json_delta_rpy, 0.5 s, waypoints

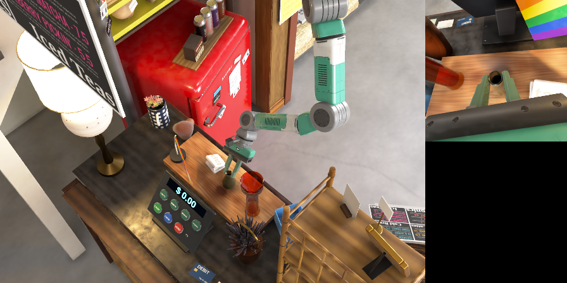R -121 -375 1009, 2 -72 -69, -100 -2 0, 25. Base. Camera 541 -1153 2783, -38 40 -83, 80 60 -7

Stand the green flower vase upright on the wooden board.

{"arm": {"position": {"x": 0.3, "y": -0.1, "z": -6.0}, "grip": 0.12}, "base": {"forward": 0.1, "left": 0.0, "turn_left": 0.0}}
